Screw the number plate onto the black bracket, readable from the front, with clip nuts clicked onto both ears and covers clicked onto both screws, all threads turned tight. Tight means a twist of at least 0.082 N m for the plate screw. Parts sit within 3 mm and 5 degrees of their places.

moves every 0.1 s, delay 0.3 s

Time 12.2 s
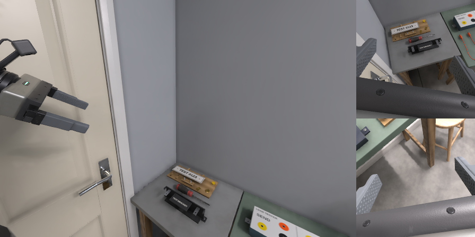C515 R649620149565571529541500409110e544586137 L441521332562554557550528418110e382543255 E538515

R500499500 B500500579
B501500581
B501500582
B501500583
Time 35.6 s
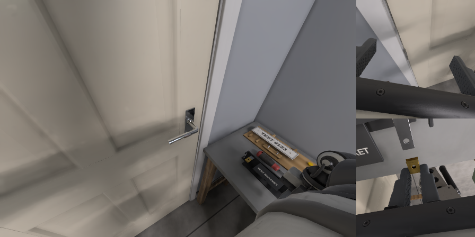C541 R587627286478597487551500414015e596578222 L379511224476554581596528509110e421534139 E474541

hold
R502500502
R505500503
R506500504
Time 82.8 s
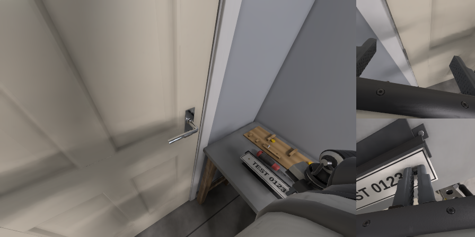C541 R597626293500600500511500401008e590582222 L379511224477554581596528509110e421534139 E474541

R501501500499555500500e502498500
R500501499500551500500e497502501
R500501499500532500500
hold
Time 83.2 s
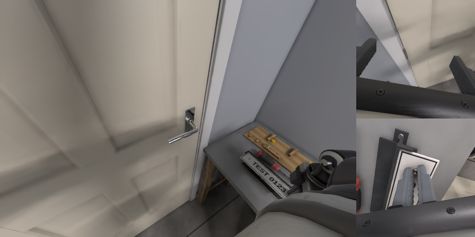C541 R596626293500600500435500424008e590582222 L379511224477554581596528509110e421534139 E474541

R500501499499502500500
hold
hold
R500501499500500500510
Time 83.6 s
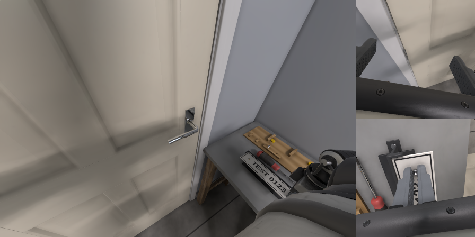C541 R597626293500600500417500445008e589584222 L379511224476554581596528509110e421534139 E474541

hold
hold
hold
R499500500
R500495502500496500500
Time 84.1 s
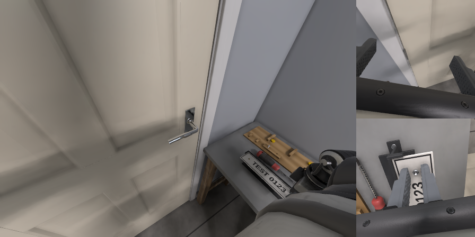C541 R597625293500600500416500445018e589584222 L379511224476554581596528509110e421534139 E474541

R501490505500490500500
R503492511500477500500
R505497518500463500500
R506499521500455500500
R506499522500452500500
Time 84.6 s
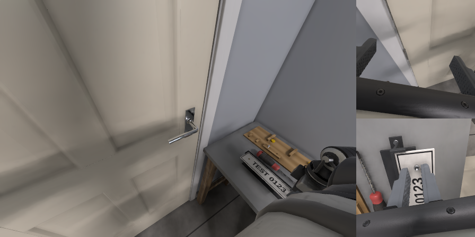C541 R597623295500600500427500431018e593582224 L379511224476554581596528509110e421534139 E474541

R506499522500451500500
R506499523500451500500
R506500522500451500500
R506500522500451500500e512491522
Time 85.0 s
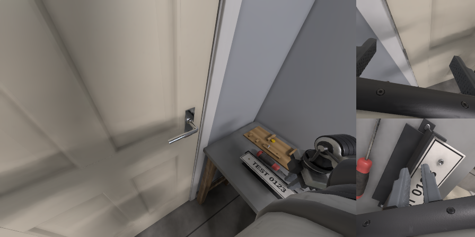C541 R600622304500600500489500401018e606573233 L379511224477554581596528509110e421534139 E474541

R506500522500451500500e509494522
R506501523500451500500e510492523
R506501523500451500500e507496522
R506501522500451501500e506494522
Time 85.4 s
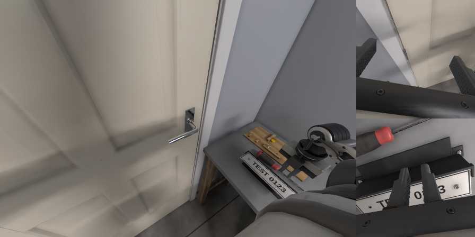C541 R602623314500600500559500419018e612568243 L379511224477554581596528509110e421534139 E474541

R506502522500451501500
R506503522501451500500
R506503522501451500500
R506503522500451500500
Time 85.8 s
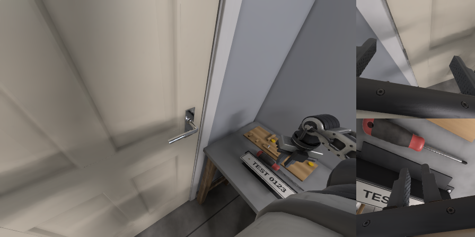C541 R605623324500600499598500480018e616564253 L379511224477554581596528509110e421534139 E474541

R506503522500451500500
R506504522500451500500
R506505522500451500500
R506505522500451500500
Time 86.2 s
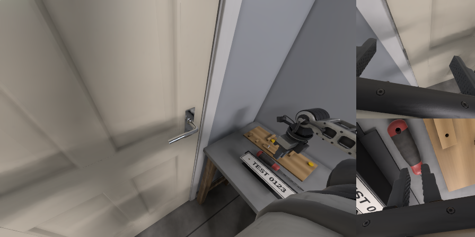C541 R607625334500600500586500551018e618557264 L379511224477554581596528509110e421534139 E474541

R505504522501450500500
R505504522501451501500
R505504520500453501500
R506504519500457500500
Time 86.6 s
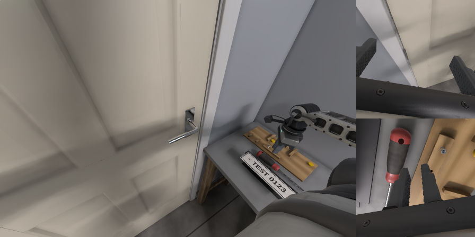C541 R610627343500600500529500596018e618551275 L379511224476554581596528509110e421534138 E474541

R505503515500466500500
R503502511500476500500
R501501505500488500500
hold
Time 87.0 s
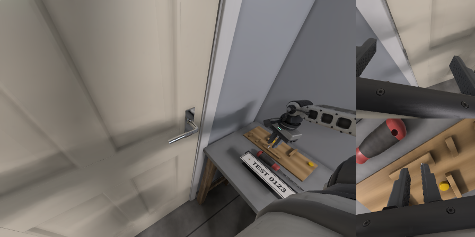C541 R612629351500600500468500595018e616545285 L379511224476554581596528509110e421534138 E474541

R500500500
R500500500501500500500
hold
hold
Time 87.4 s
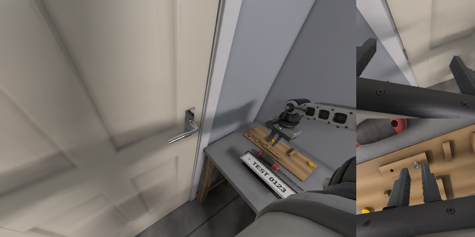C541 R612629353500600500458500591018e615544288 L379511224476554581596528509110e421534139 E474541

R499506500
R499511500499499500500
R500511500
R500509501
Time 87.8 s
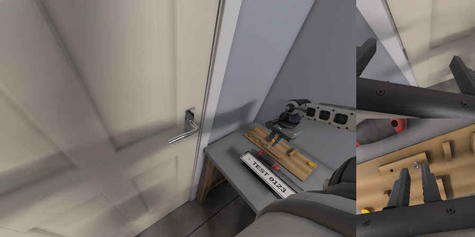C541 R612630353500600500458500591018e615544287 L379511224476554581596528509110e421534139 E474541

R500507500
hold
hold
R500500499500500500482
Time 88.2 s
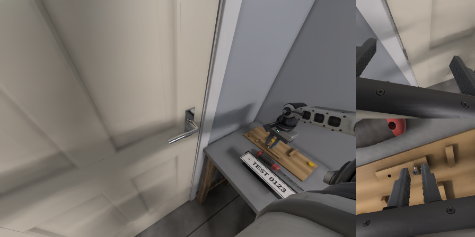C541 R612634353500600500457500590018e614547288 L379511224476554581596528509110e421534139 E474541

hold
hold
hold
hold
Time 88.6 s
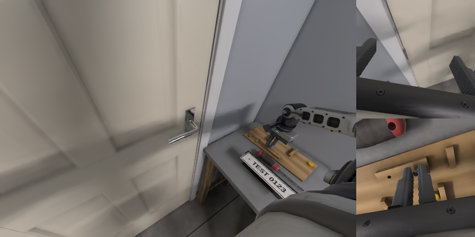C541 R612634353500600500457500590008e614547288 L379511224476554581596528509110e421534139 E474541

hold
R501491500
R499484500
R492482497500497500500e505489493
R487483493500493500500e506506484
R485482489500490500500
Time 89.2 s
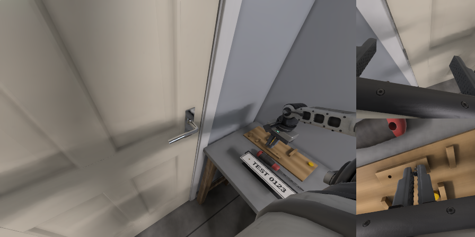C541 R612631353500600500457500590008e615543289 L379511224476554581596528509110e420534138 E474541

R478477486500487500500
R472475482500483500500
R468476480500482500500e502516480
R465483478499482500500e501513484
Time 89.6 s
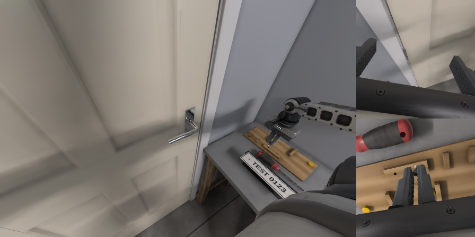C541 R606623349500600500447500585008e618546280 L379511224476554581596528509110e420534139 E474541

R463493477499481500500e500507491
R463502477499481500500e500505494
R465509478500483501500e498510495
R469512481500485501500e498509497
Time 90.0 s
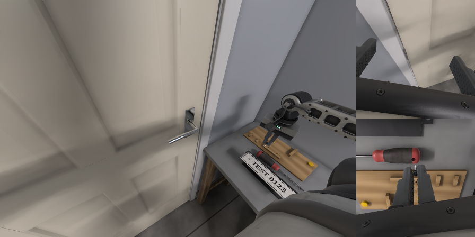C541 R592615340500600500426500567008e619551273 L379511224476554581596528509110e421534139 E474541

R476510486500488501500
R484507491500492500500
R492503495500496500500
hold
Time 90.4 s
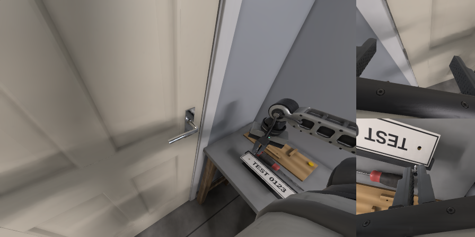C541 R578618331500600500411500547008e618554272 L379511224476554581596528509110e420534139 E474541

hold
hold
hold
R501504501
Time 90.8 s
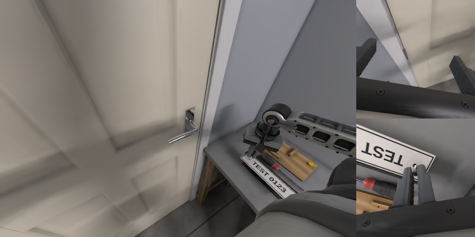C541 R575619329500600500409500542008e618554272 L379511224476554581596528509110e420534139 E474541

R501507501
R500507501
R499506500
R499504500
hold
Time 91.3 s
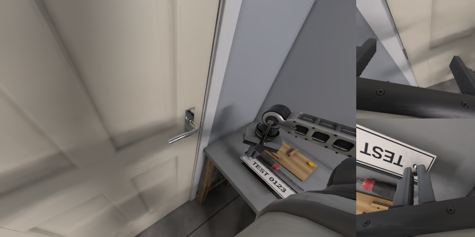C541 R575621329500600500409500542008e618554273 L379511224476554581596528509110e420534139 E474541

hold
hold
R500503501
R500506501500503500500
